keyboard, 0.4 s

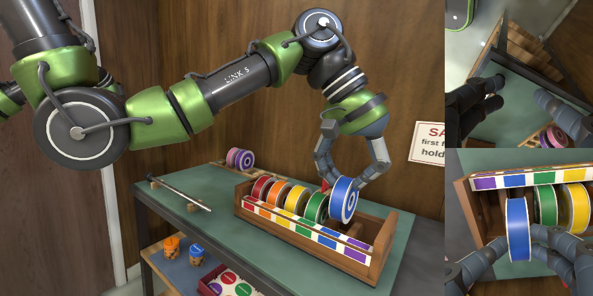R 217 142 363, 13 98 15, -71 -2 71, 19, tips 0 -18 145, 12 18 146, -12 18 147. L -327 112 744, 27 96 1, 27 -9 96, 30, tips 0 24 146, 12 -23 147, -12 -23 147. Base. Camera 1155, 0 24 97, 100 -1 0

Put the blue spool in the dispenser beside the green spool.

R> f31 x15 middle 0 -1 0
